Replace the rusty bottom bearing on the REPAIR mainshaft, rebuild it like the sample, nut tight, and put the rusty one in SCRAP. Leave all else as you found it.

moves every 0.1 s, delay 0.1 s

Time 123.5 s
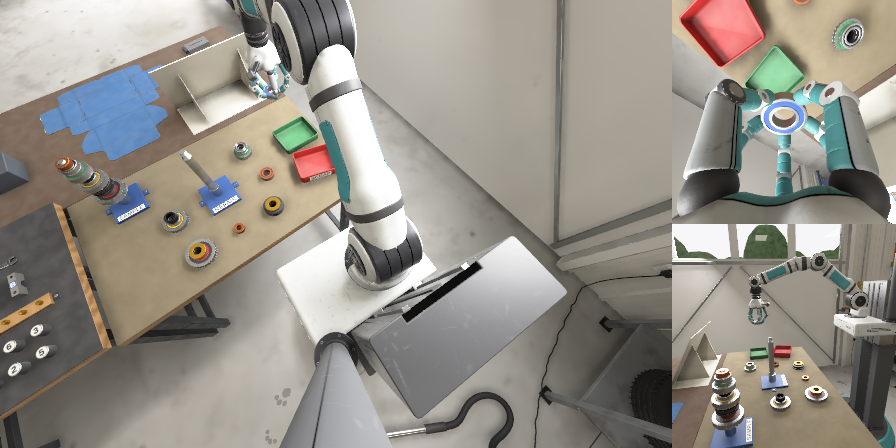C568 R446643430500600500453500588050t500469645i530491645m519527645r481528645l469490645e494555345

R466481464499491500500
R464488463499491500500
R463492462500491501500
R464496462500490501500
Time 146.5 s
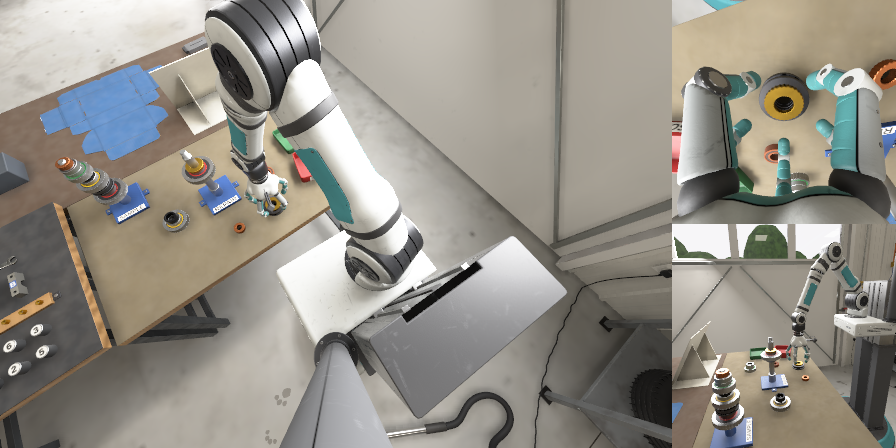C568 R442697356500600500414500551092t500446647i551483646m531543646r468543647l449483646e482546323

hold
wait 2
R501505500500501500500
R501512500
R501519500
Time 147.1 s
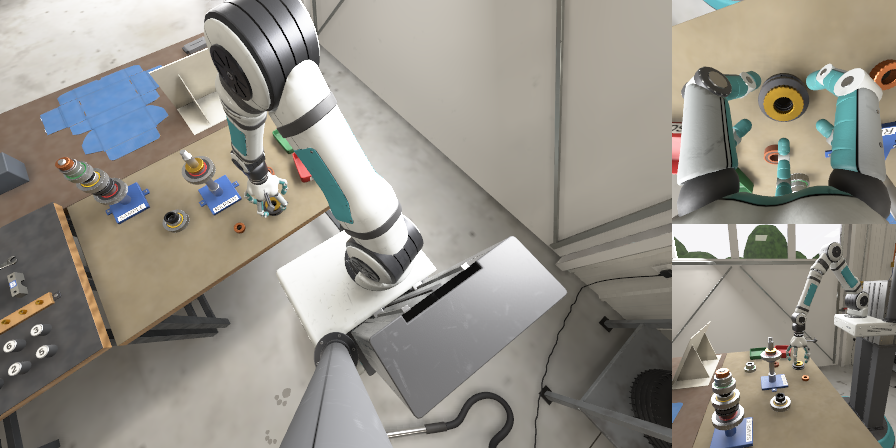C568 R442697356500600500414500552092t500446647i551483646m531543646r468543647l449483646e481546324

R501521500
R501518500
R501511500
R501505500
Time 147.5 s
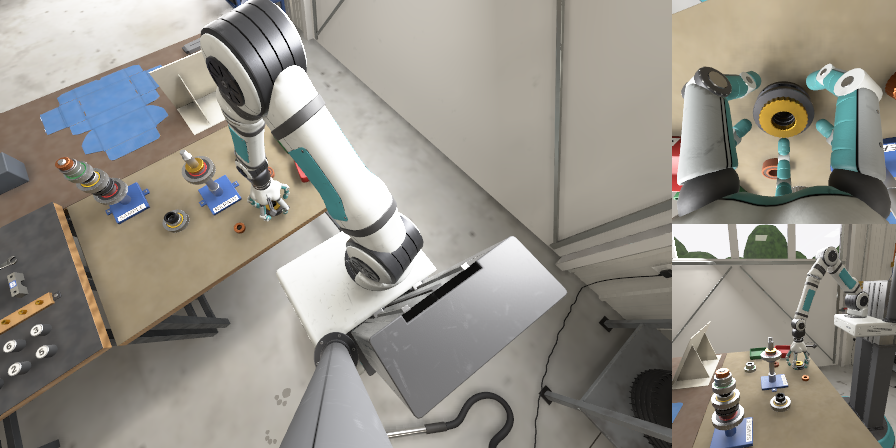C568 R442705356500600500415500552092t500446647i551483646m531543646r468543647l449483646e477552328

hold
hold
Rt500502500i499501500m499499500r501499500l501501500
Rt500505500i495502500m497496500r503496500l505502500
Rt500509500i492503500m495493500r505493500l508503500
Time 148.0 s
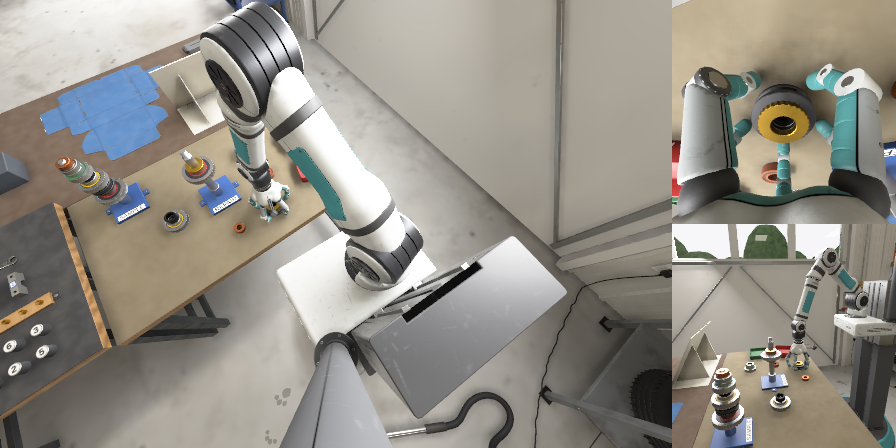C568 R442708356500600500415500552091t500447647i550484646m531543646r469543647l449484646e476553328

Rt500511500i490503500m494491500r507491500l511503500
Rt500508500r505494500l507502500
Rt500504499i495502499m497495499r504495498l506502499
Rt500507498i490503498m494492498r506491497l510503498
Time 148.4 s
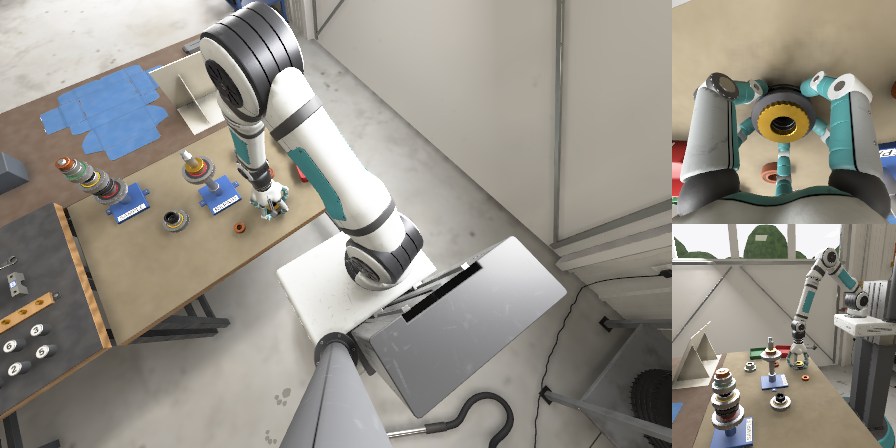C568 R442708356500600500415500552071t500457647i541487646m526535646r475535647l458486646e476553328

Rt500511496i485505495m491487495r509487495l516505495
Rt500510497i486504496m491488496r508488496
hold
Rl514504496
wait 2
R501495499
R501490499
R501480500
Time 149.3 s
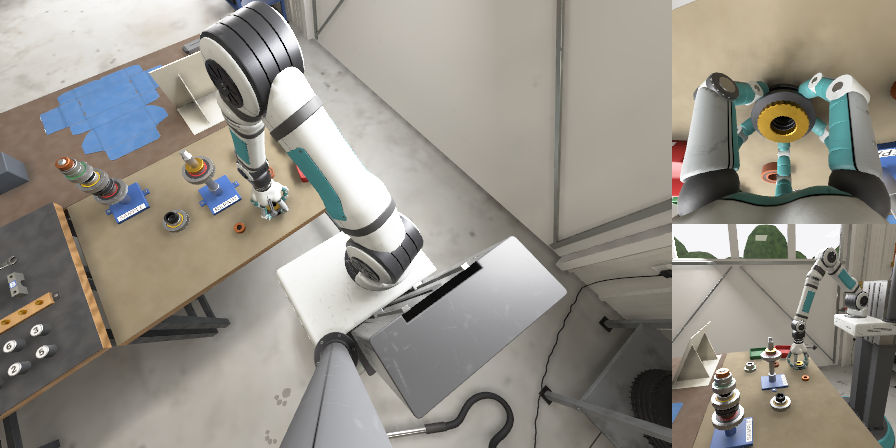C568 R442707356500600500415500552067t500458646i539487646m524534646r476533646l460487646e476553328

R501471500
R502459500
R501452500
R501447500
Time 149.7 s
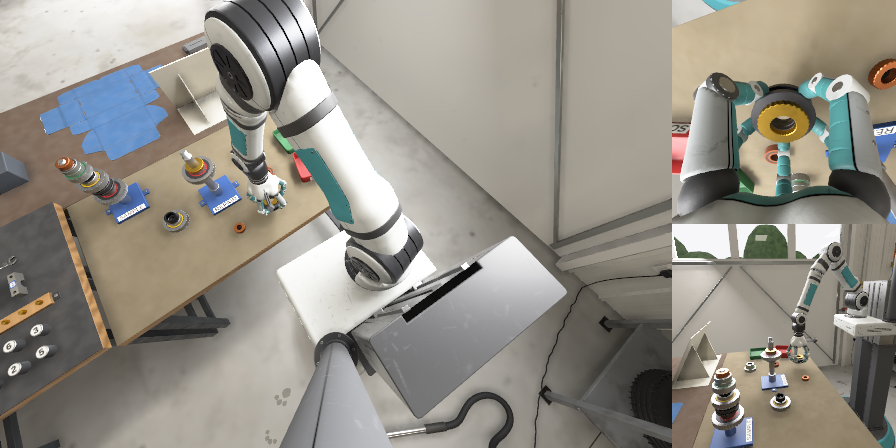C568 R442694356500600500415500552067t500458646i539487646m524534646r476533646l460487646e482546323

R501446500
R500445500
R499446501
R495446502
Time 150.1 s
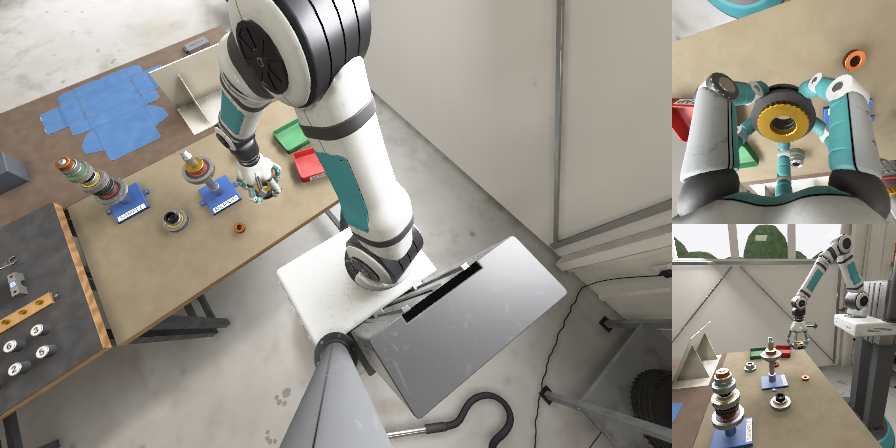C568 R442672356500600500415500552067t500458646i539487646m524534646r476533646l460487646e494535313

R490447503
R484451504
R478455506
R471461508
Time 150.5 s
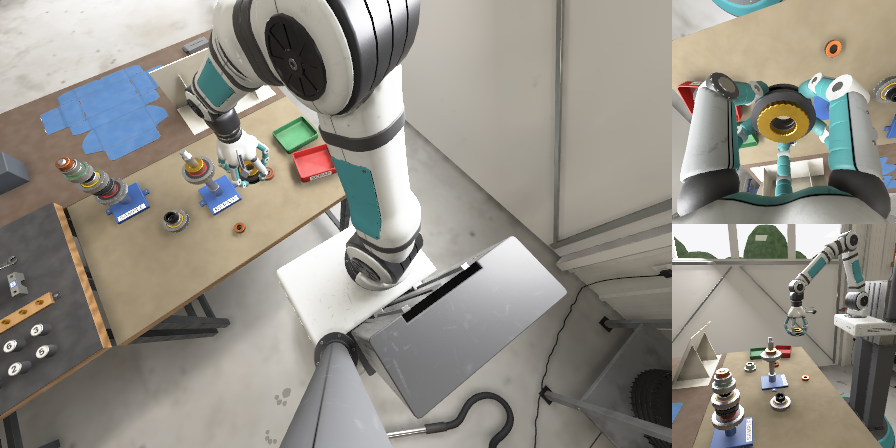C568 R436651358500600500415500552067t500458646i539487646m524534646r476533646l460487646e502530306

R465467510i488505496m493489496l514503496
R459475511
R455481512
R452488513
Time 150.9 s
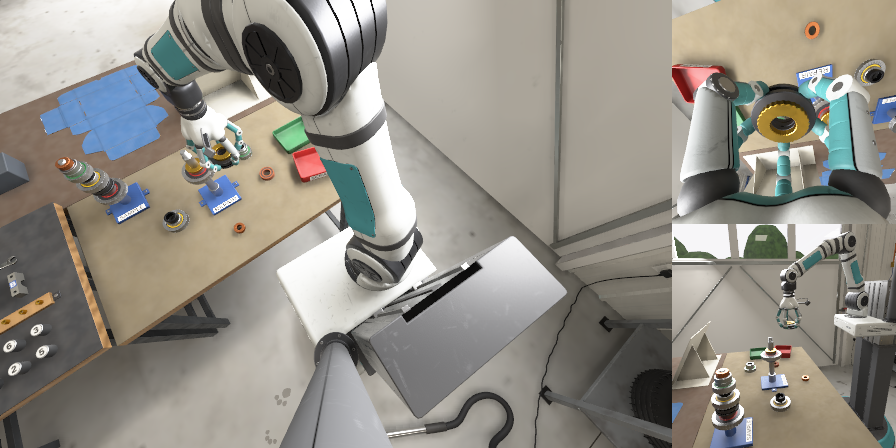C568 R420639362500600500415500552067t500458646i539487646m524534646r476533646l460487646e497533308

R452492513
R454495512
R458496512
R465497510
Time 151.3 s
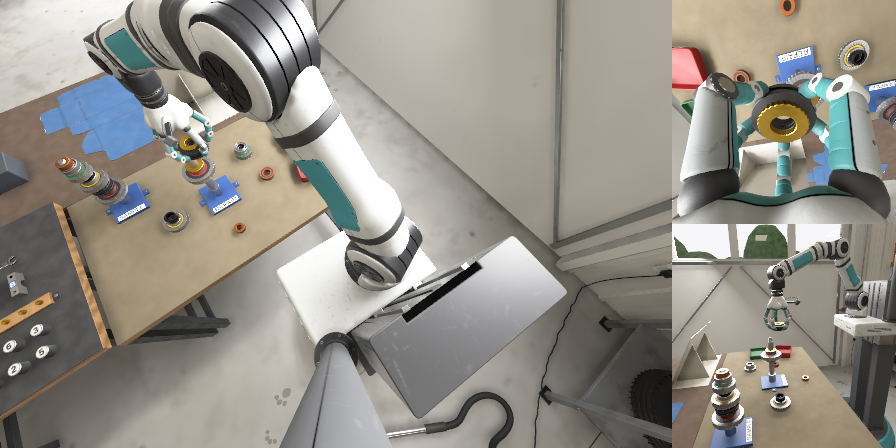C568 R399637368501600500415501552067t500458646i539487646m524534646r476533646l460487646e483541315

R473497507
R482501505
R490505503
R496507502
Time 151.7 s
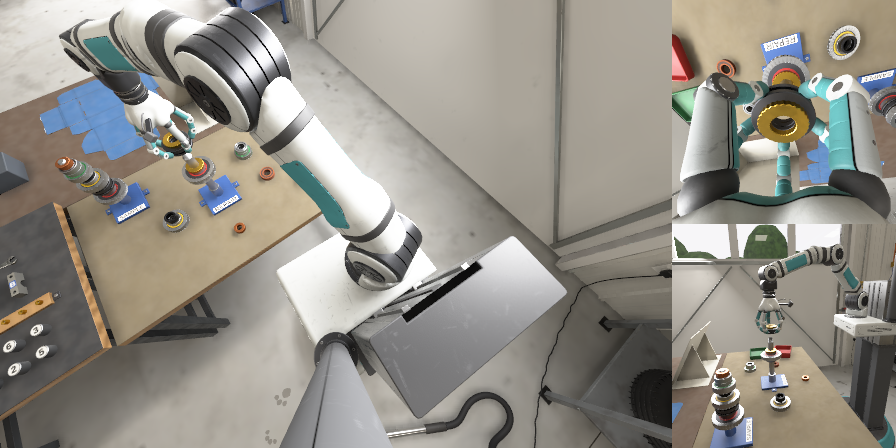C568 R389638371500600500415500552067t500458646i539487646m524534646r476533646l460487646e473550319

R499505500
hold
R502498499
Ri487504496m494488496r507490497l515503496
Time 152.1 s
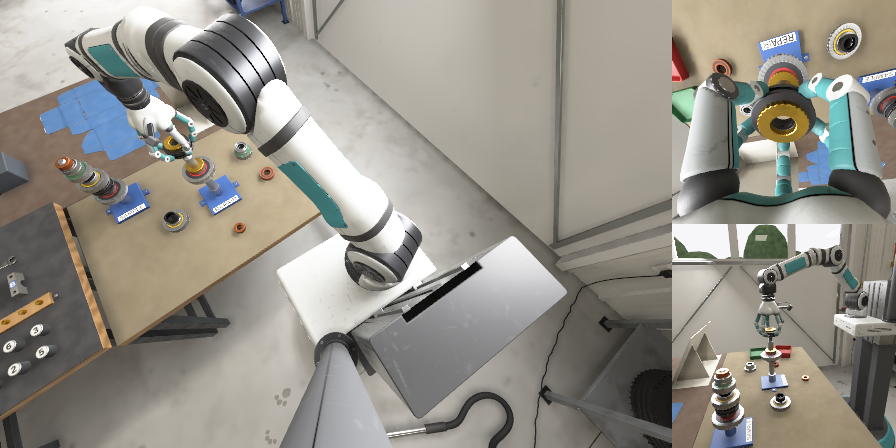C568 R387641371500600500415500552067t500458646i539487646m524534646r476533646l460487646e472552320

R502497500
hold
hold
R502500500t500517494i477508491m487479491r513481491l525506490
R502504500t500528488i464512481m479469481r522469482l538510480
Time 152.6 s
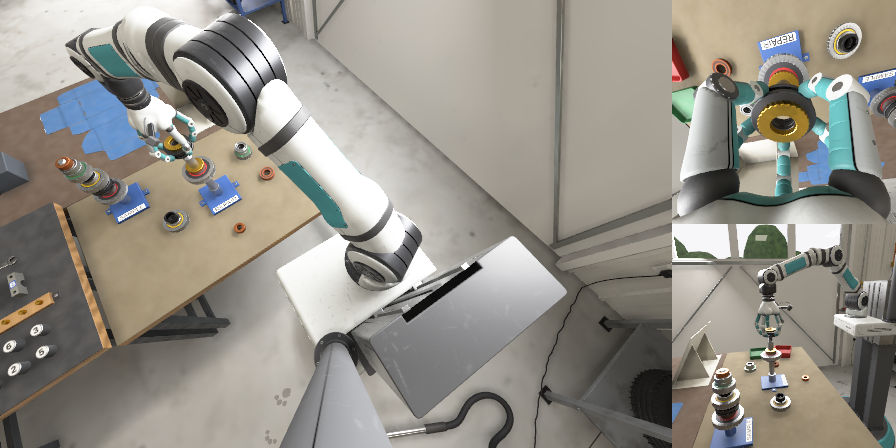C568 R387642371500600500415500552067t500458646i539487646m525533646r476533646l460487646e472552320

R502509500t500530486i461513478m477466478r523467479l541511477
R501511499l540511478
R502511499
R502511499
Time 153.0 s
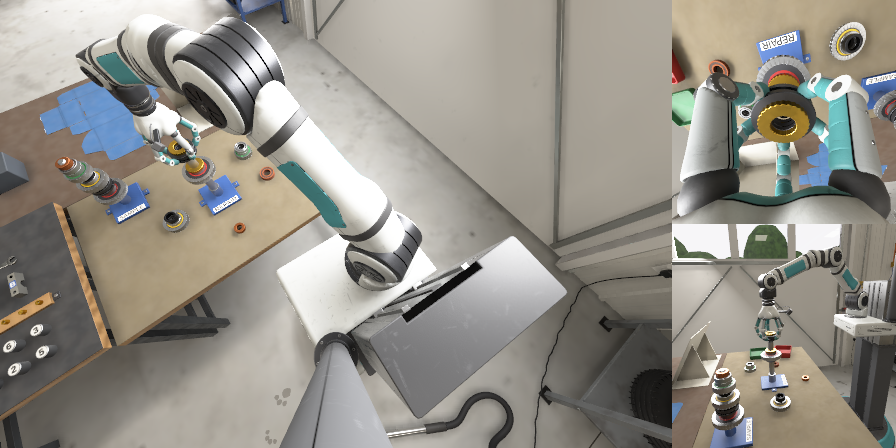C568 R387647371500600500415500552064t500459645i538487645m524532645r477532646l461487645e471553320

R502511500
R501512500
R502515500
R502519500
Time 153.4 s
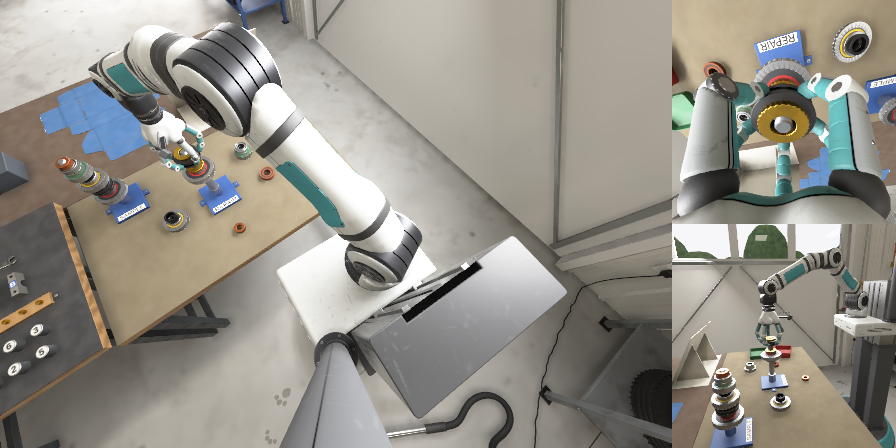C568 R387654371500600500415500552064t500459645i538487645m524532645r477532646l461487645e469555321

R502522500
R502523500
R501519500
R501517500
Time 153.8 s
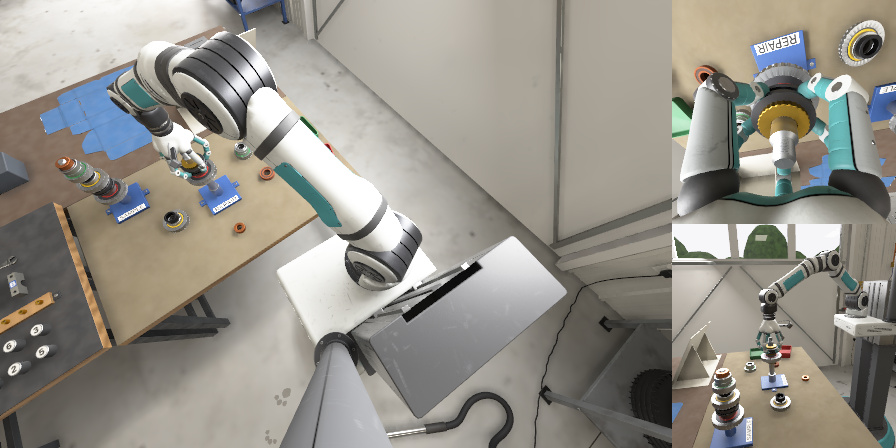C568 R387664371500600500415500552064t500459645i538487645m524532645r477532646l461487645e467558323

R502512500
R502509500t500522492i470511486m482474486r517474487l532508486
R502504500t500508498i489504497m493490497r506491497l512503497
Rt500499500i500500501m500500501r500500501l500500501
